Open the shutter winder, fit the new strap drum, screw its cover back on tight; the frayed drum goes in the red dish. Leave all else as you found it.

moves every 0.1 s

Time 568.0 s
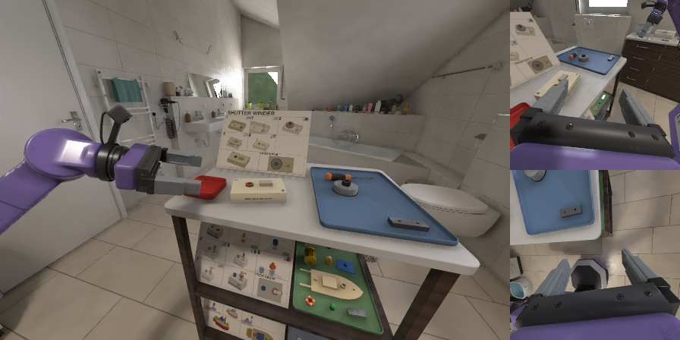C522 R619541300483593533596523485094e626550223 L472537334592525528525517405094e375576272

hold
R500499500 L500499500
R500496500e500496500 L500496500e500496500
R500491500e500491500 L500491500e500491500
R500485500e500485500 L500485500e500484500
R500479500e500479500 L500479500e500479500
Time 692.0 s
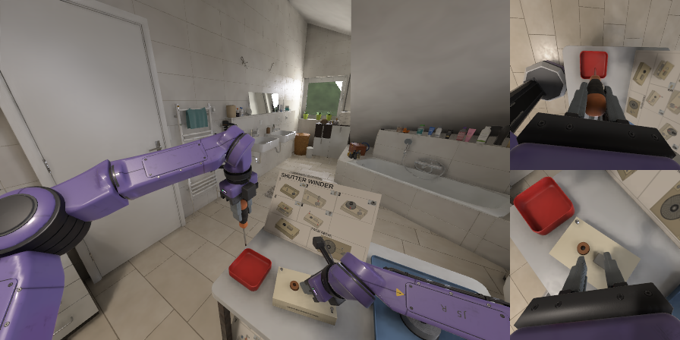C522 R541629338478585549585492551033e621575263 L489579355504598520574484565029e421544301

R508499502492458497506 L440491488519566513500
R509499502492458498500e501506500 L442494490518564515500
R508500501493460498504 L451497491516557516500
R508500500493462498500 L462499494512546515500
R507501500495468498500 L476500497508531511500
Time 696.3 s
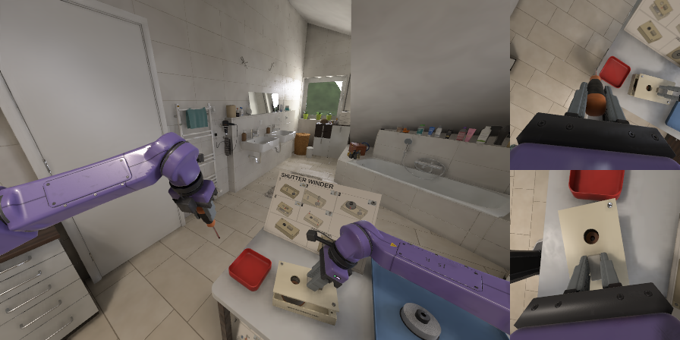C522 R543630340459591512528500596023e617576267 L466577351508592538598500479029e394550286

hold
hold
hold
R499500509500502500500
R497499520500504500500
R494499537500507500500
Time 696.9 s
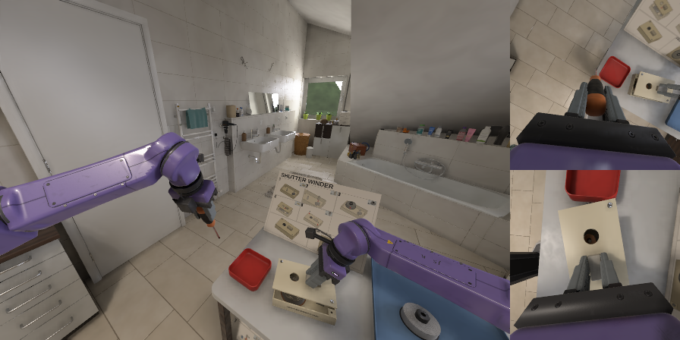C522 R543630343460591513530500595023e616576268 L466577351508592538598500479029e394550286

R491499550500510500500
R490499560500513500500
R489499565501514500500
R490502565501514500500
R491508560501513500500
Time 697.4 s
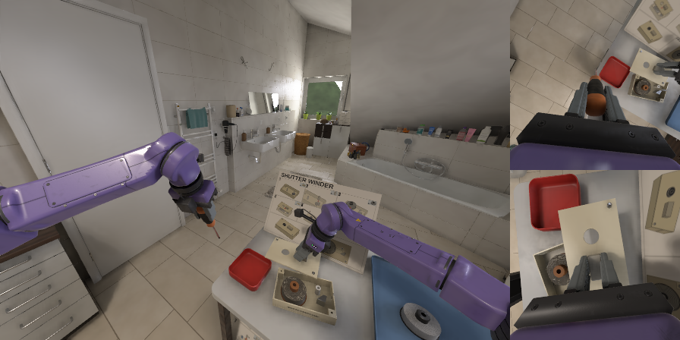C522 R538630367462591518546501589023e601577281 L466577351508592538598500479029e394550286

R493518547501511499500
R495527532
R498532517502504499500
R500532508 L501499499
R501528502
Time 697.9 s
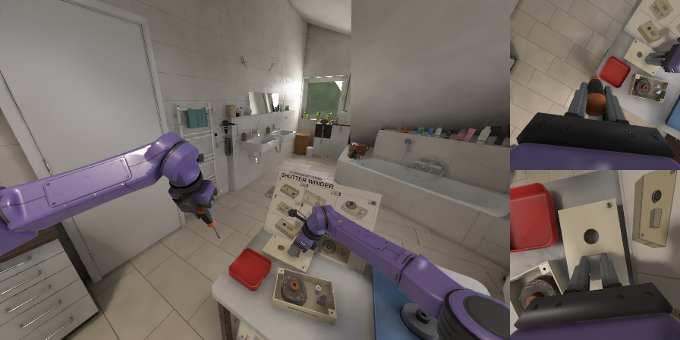C522 R537641377465591522553500585023e588583288 L466577351508592538598500479029e394550286

R501524500
R500515500
hold
hold
hold
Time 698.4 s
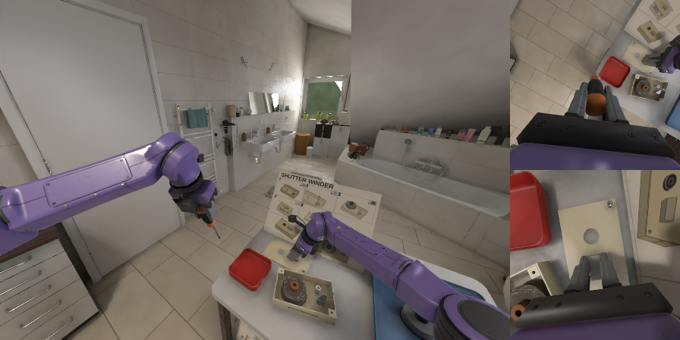C522 R537646378464591523553500585023e588586288 L466577351508592538598500479029e394550286

R500500499500500500523
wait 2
R500500500
R501499500
R504492498
R507482495
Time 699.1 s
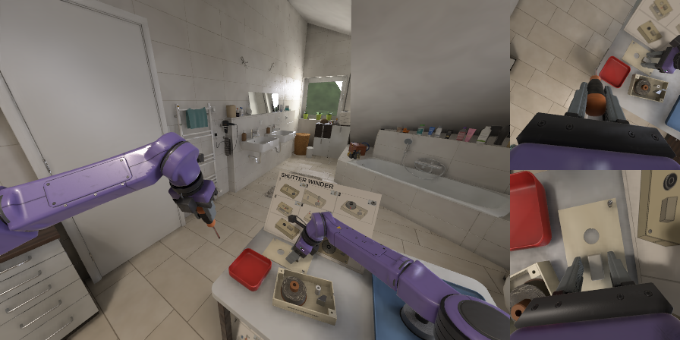C522 R537646377464591522553500585046e588586288 L466577351508592538598500479029e394550286

R511470492
R513463488500502500500
R511462479500508500500
R505466468500516500500
R496476456500525500500
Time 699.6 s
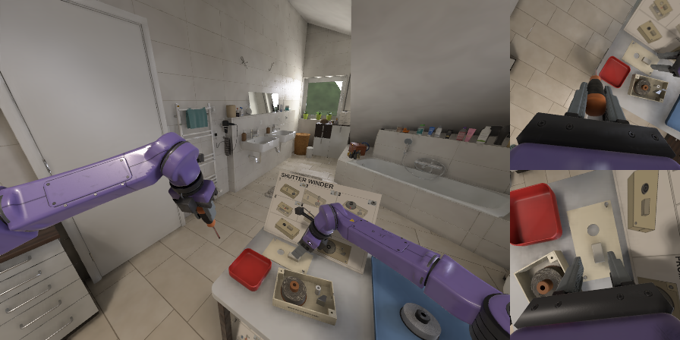C522 R541633372466591526559499581046e598578283 L466577351508592538598500479029e394550286

R488487447500532501500
R483494442500537501500
R481498441500538501500e518481481
R482499445500536501500e510483487
R484501451500532501500e503487493
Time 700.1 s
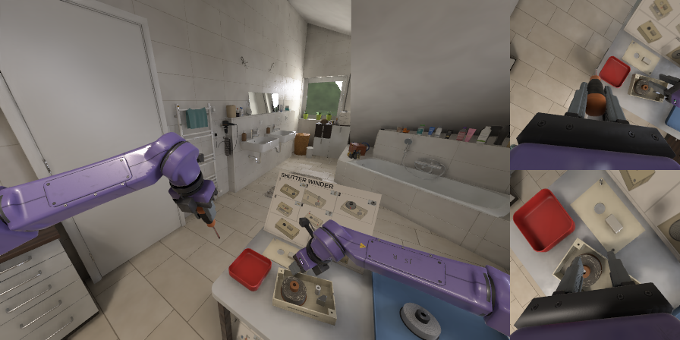C522 R536629350481590539590499544046e609570273 L466577351508592538598500479029e394550286

R489506465500523500500
R494512478500514500500
R498512490
R499508496499502500500
hold
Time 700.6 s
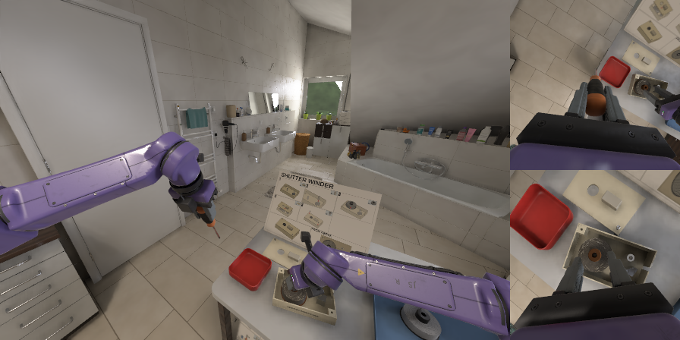C522 R533632340489590543597500525046e609568273 L466577351508592538598500479029e394550286

hold
hold
hold
hold
R499508505
R497516509
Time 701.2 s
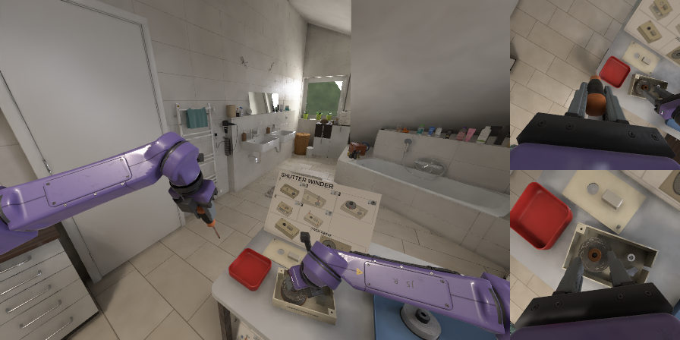C522 R533633341490590542597500524046e609568273 L466577351508592538598500479029e394550286

R496523511
R496522511
R498515508501500501500
R499507504
hold
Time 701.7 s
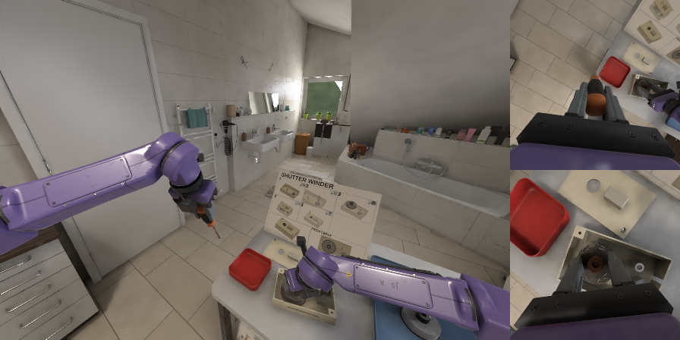C522 R532640344489590542597500524046e606572276 L466577351508592538598500479029e394550286

hold
hold
R500500500500500500460
R500500500500500500460
R500500500500500500460
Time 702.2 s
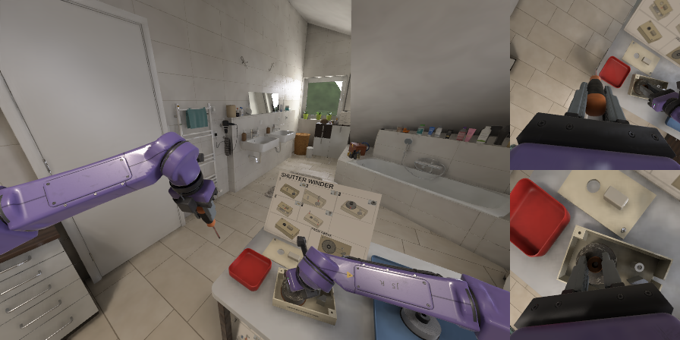C522 R532640344489590543597500524027e607572276 L466577351508592538598500479029e394550286

hold
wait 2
R500490500
R500480500
R499468500
R496463501
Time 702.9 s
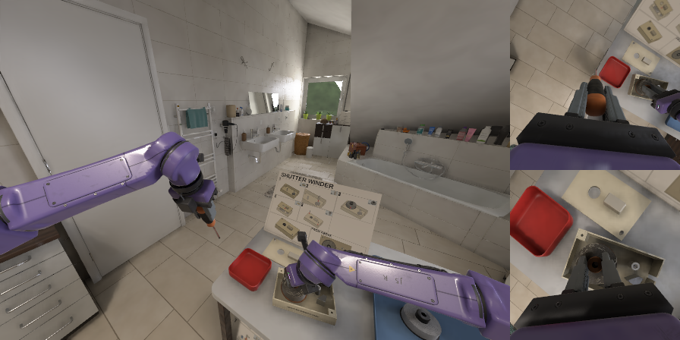C522 R532634344489590543597500524027e607570275 L466577351508592538598500479029e394550286

R484465508500498500500
R469471518500495500500
R452483527500493500500
R442493534500491500500
R436500536501491500500
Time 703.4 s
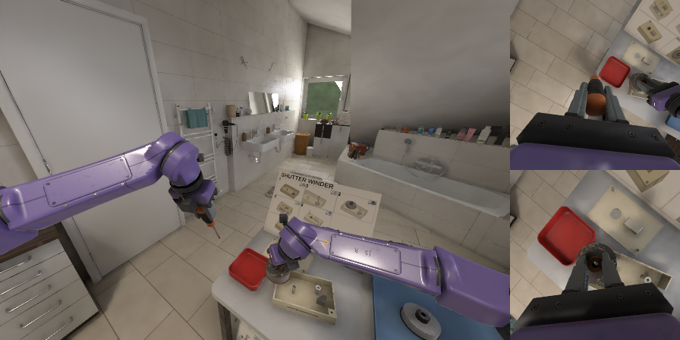C522 R519625351486590541595500531027e595566282 L466577351508592538598500479029e394550286

R436504536501490500500
R442510532501491500500
R452519527501493500500
R468527518501495501500
R483532510
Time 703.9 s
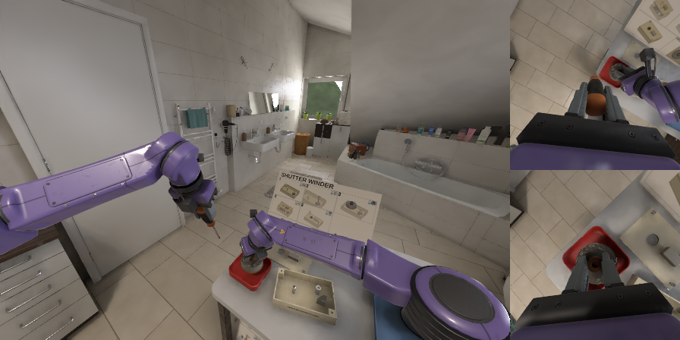C522 R497630364482590539591500541027e572572290 L466577351508592538598500479029e394550286

R494531504
R499527501
R500517500
hold
hold
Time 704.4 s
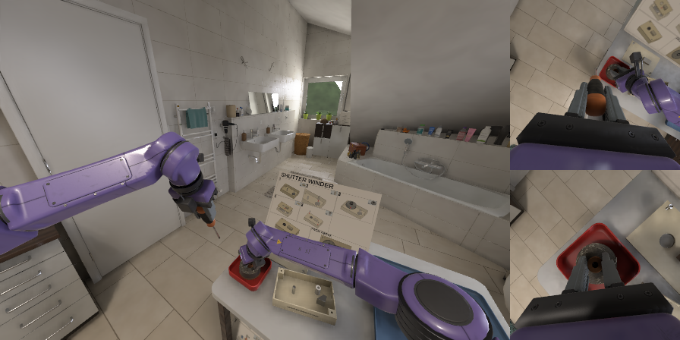C522 R495640365481590540591501542027e571578291 L466577351508592538598500479029e394550286

hold
hold
R501501499500500499519
hold
hold
R500500500
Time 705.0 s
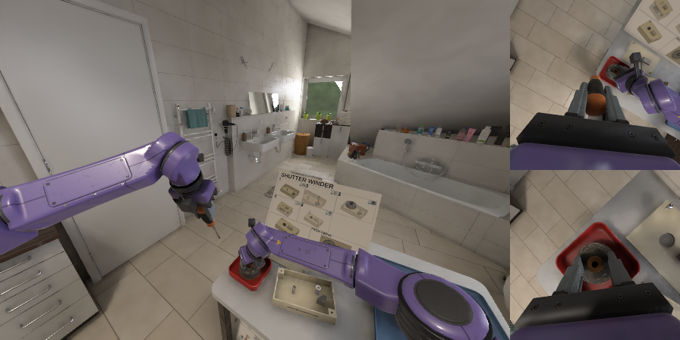C522 R495640365482590540591500542046e570578291 L466577351508592538598500479029e394550286

R501495498
R503486494
R510476488500501500500
R520470482500503500500
R535473478500506500500
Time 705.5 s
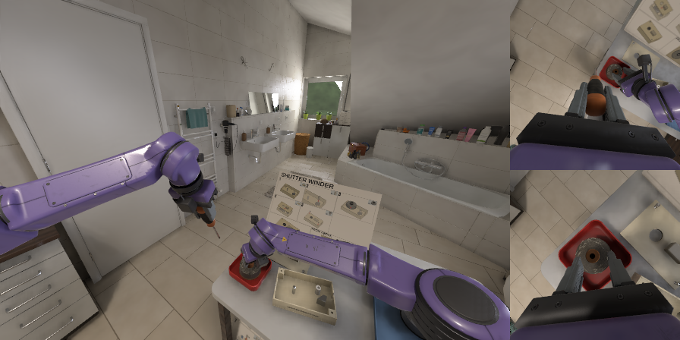C522 R499633361482590540591500541046e575574290 L466577351508592538598500479029e394550286

R550482477499510500500
R563491477499514500500
R569497477498515500500
R571499476498516500500
R571499476498516500500
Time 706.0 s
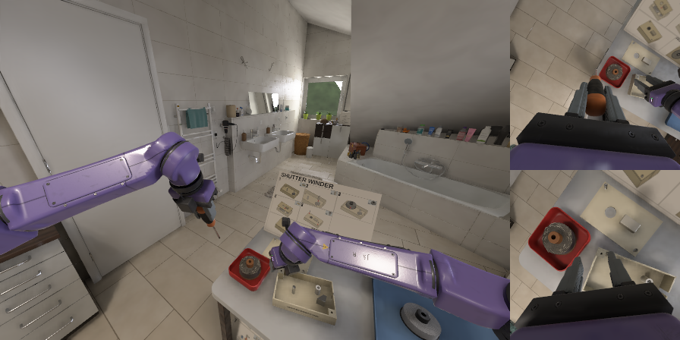C522 R524629352489590542597501523046e595568282 L466577351508592538598500478029e394550286

R572500476498516500500
R572500476499516500500
R572500476499516500500
R572500475499516499500
R571500475498516499500
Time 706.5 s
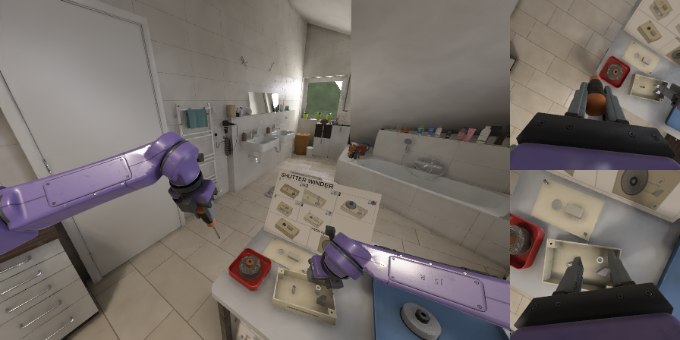C522 R550629344497590543600501503046e615566267 L466577351508592538598500478029e394550286

R571500475498516499500
R571500476498516500500
R572499476498516500500
R572500476498517500500
R572499475499517499500
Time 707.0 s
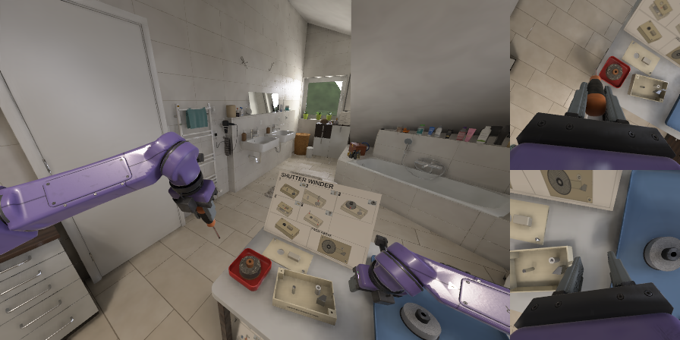C522 R579629335507591541598501482046e628569248 L466577351508592538598500478029e394550286

R571500475499517499500
R571500475499516499500
R569500476498515500500
R566499477498515500500
R554503481498512500500
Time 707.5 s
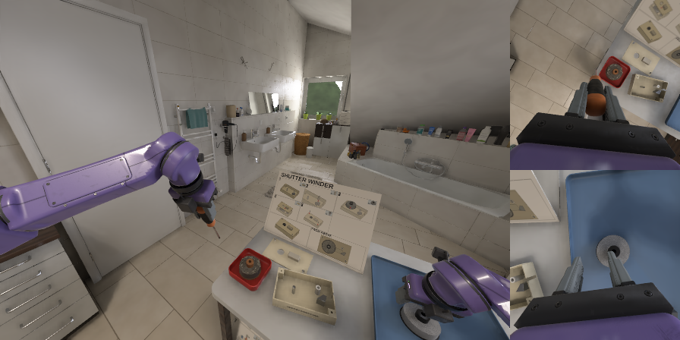C522 R609628324516592537591501459046e634575229 L466577351508592538598500479029e394550286

R537508487499509499500
R520511493
R508509497
hold
R501501500
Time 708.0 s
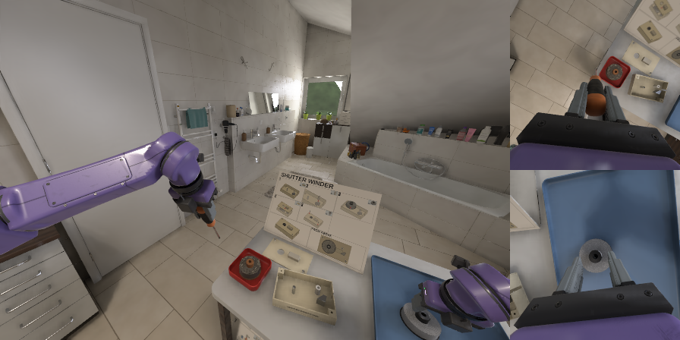C522 R616631322519592535589500454046e635578224 L466577351508592538598500479029e394550286

hold
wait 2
R501509502
R502518505500500501500
R504525506
R504525506
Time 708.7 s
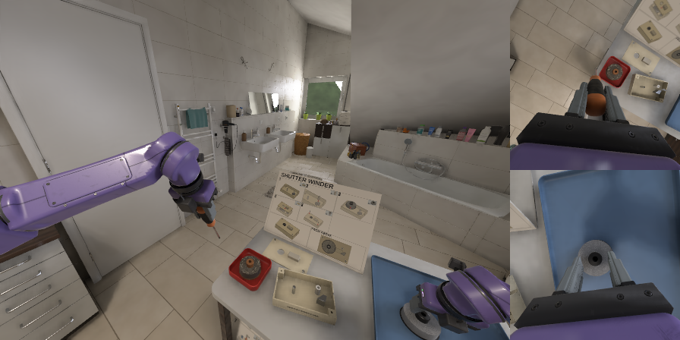C522 R617636323518592535589500454046e635578225 L466577351508592538598500479029e394550286

R503517504
hold
hold
hold
R500500500500500500460
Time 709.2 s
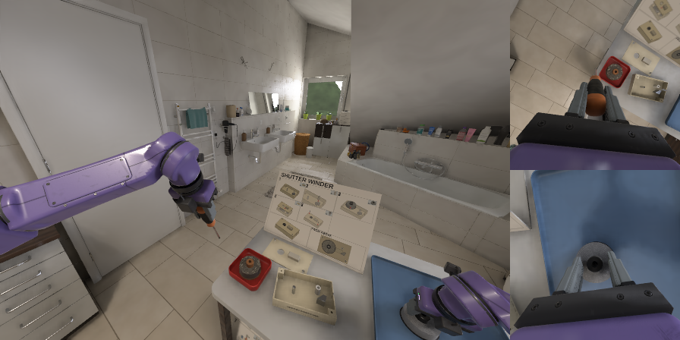C522 R618640324518592535589500454046e635578226 L466577351508592538598500479029e394550286

R500500500500500500460
R500500500500500500460
hold
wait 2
R500489500
R499476500
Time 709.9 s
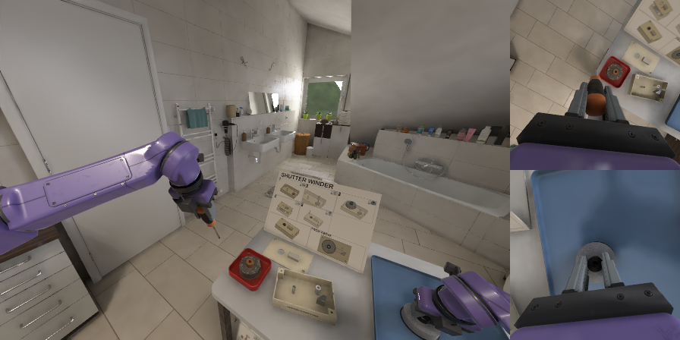C522 R618640324518592535589500454027e635578226 L466577351508592538598500479029e394550286

R496460501500499500500
R488451503500497500500e499492503
R469458507500492500500e497488513
R449472512500488500500
R433487516500484500500
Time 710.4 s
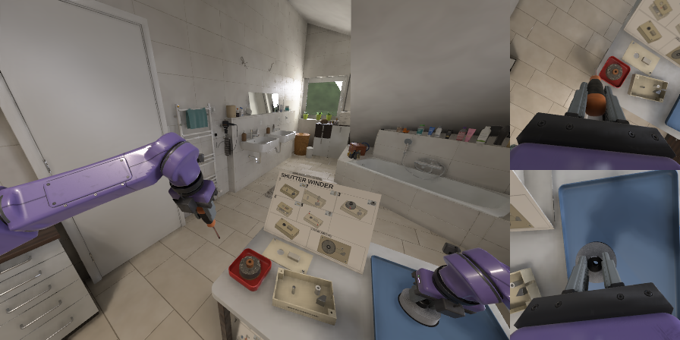C522 R610625326516592536591500460027e634575229 L466577351508592538598500479029e394550286

R426495518500482500500
R424499519500481500500
R423500518501481500500
R423501518501481501500
R423500518501481501500
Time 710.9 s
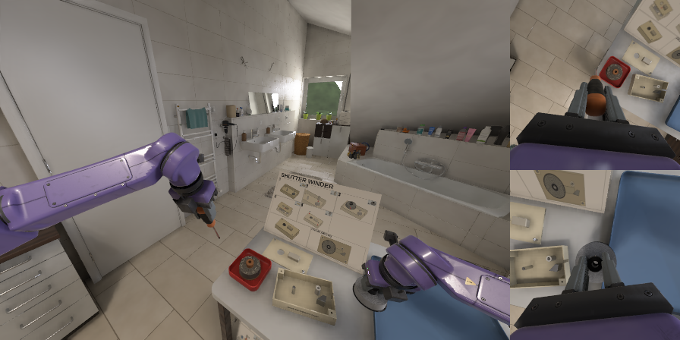C522 R580624333507592539599500484027e628567246 L466577351508592538598500479029e394550286

R423501518500481501500
R423500518500481501500
R423500518500481500500
R423501518501481501500
R428505516501482501500e462503542
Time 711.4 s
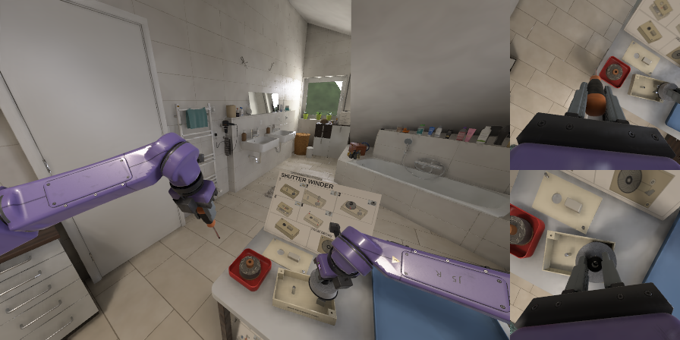C522 R549624340496592538599500510027e615563265 L466577351508592538598500479029e394550286

R437510514501485501500e466508536
R457516509500489501500
R477519505
R492515502
R500509501501500500500
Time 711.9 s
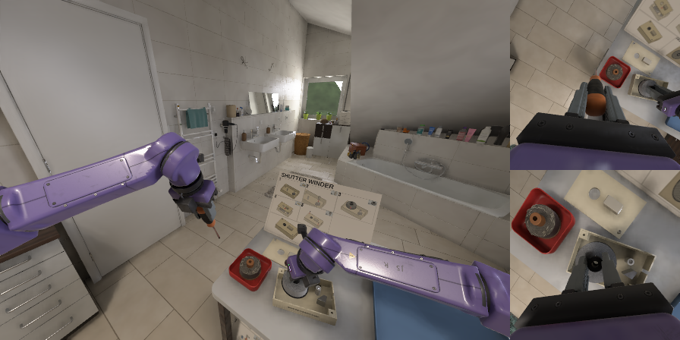C522 R532629343490592537597500524027e606567275 L466577351508592538598500479029e394550286

hold
hold
hold
hold
R500500500
R501501500
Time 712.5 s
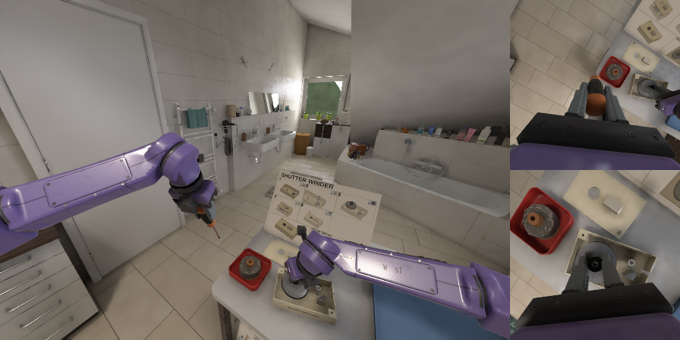C522 R532631344490592538597500524027e605567275 L466577351508592538598500479029e394550286

R500503500
R500505499
R500506499
R500506499
R501506500
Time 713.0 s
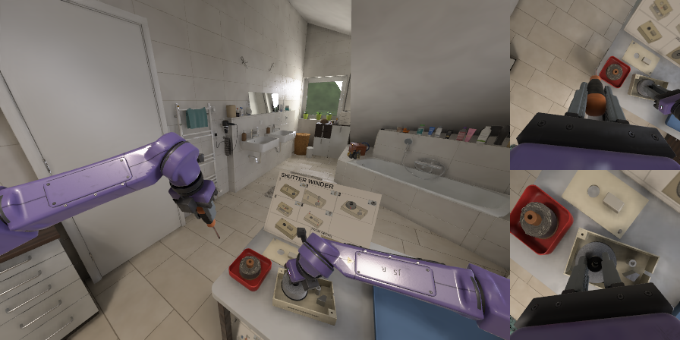C522 R532633344490592538597500524027e605568276 L466577351508592538598500479029e394550286

R500506500
R500506500
R500506499
R500506499
R500506499
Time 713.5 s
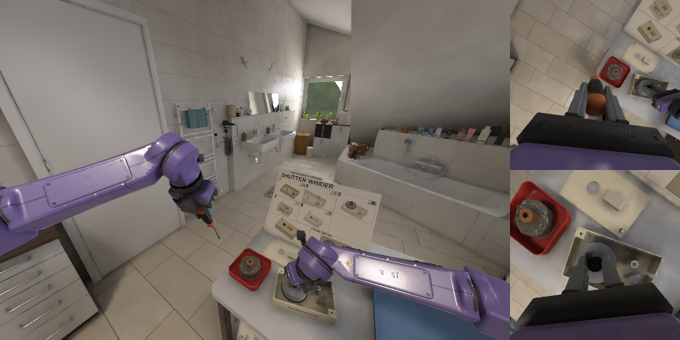C522 R532635344490592538597500524027e605569276 L466577351508592538598500479029e394550286

R500506500
R500506500
R500506500
R500506500
R500506499
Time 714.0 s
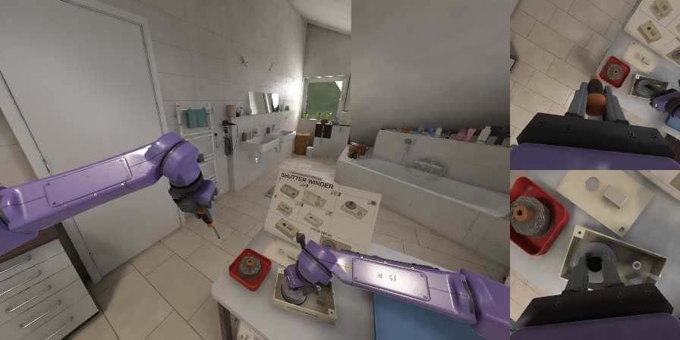C522 R532638344490592538597500524027e605570277 L466577351508592538598500479029e394550286

R500506499
R500506499
R500506500
hold
hold
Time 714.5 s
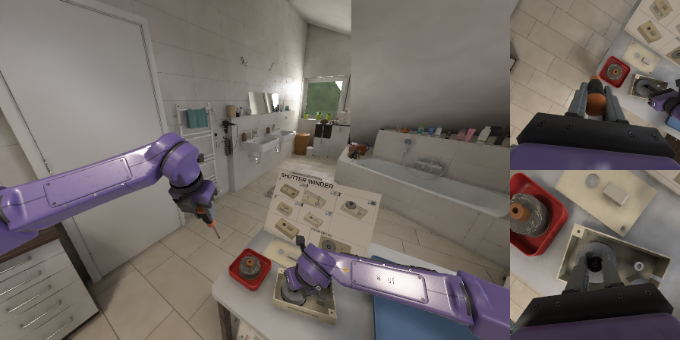C522 R532640344490592538597500524027e605571277 L466577351508592538598500479029e394550286

R500499500
hold
hold
hold
hold
hold
